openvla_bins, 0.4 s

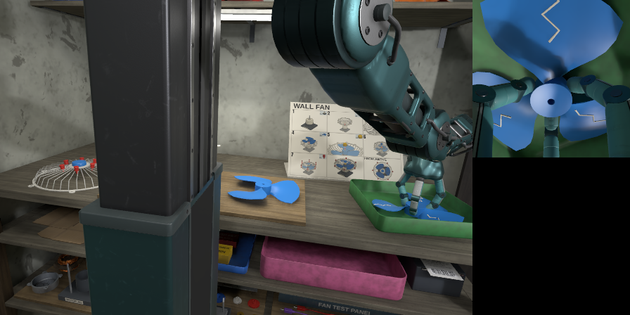R 507 138 863, -4 96 27, 38 27 -89, 46, tips 0 -31 152, 26 15 152, -28 16 151. Base. Camera 370, 5 -96 -27

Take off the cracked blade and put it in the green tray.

128 128 128 128 128 128 100 128 120 128 135 132 128 122 132 128 128 128 128
